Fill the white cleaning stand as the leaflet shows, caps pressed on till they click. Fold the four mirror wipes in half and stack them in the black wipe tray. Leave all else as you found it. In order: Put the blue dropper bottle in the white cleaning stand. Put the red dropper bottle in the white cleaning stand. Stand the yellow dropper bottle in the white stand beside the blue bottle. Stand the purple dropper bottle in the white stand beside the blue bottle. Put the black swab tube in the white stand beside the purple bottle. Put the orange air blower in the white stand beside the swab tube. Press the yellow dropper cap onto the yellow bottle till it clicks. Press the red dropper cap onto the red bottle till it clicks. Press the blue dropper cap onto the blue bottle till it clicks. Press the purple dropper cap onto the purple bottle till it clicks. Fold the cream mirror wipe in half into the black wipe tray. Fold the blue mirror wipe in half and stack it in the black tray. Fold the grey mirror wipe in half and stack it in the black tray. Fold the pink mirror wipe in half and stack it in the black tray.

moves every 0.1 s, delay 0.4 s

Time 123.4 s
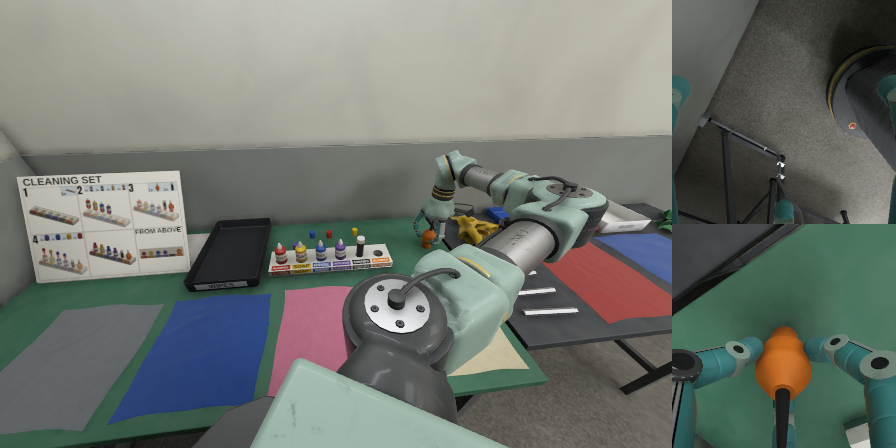C536 R580613394500600500419500442036t500474646i522512646m476513646e596547326 L357566192500600500535500594142t500582647i571459647m429459647e403517140 E431535

R500491498
R500482498
R499472498501500501500
R497468497502500501500e501488497
R492474496
R486483494501500501500
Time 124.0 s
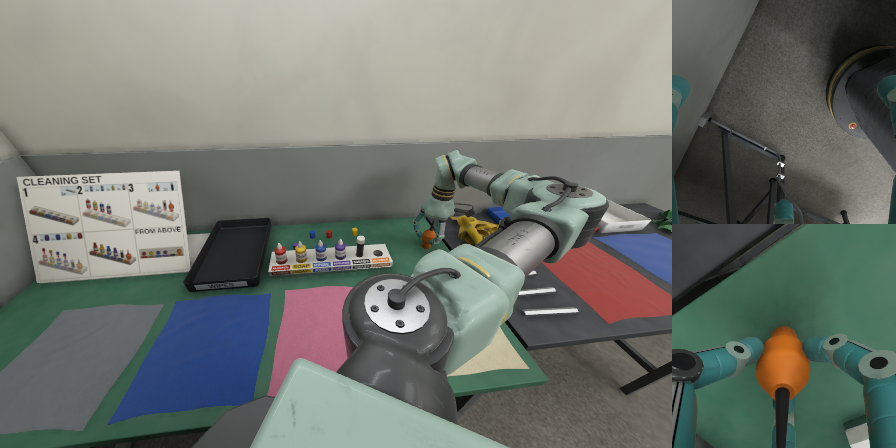C536 R580612394500600500419500442036t500474646i522512646m477513646e596546325 L357566192500600500535500594142t500582647i571459647m429459647e403517140 E431535

R477491492
R469494488
R460495485
R454495482
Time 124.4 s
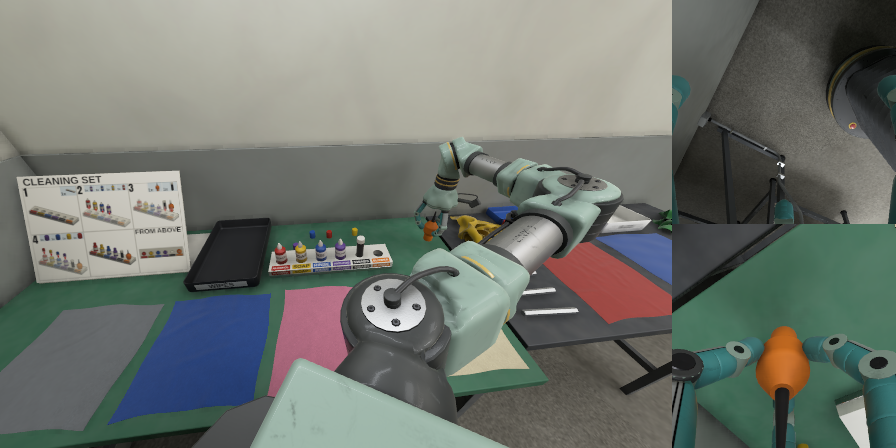C536 R578602393499600502419501442036t500474646i522512646m477513646e596542324 L357566192500600500535500594142t500582647i571459647m429459647e403517140 E431535

R450496481
R449496480i491497497e495508510
R451497480e493509513
R454498481e492509514
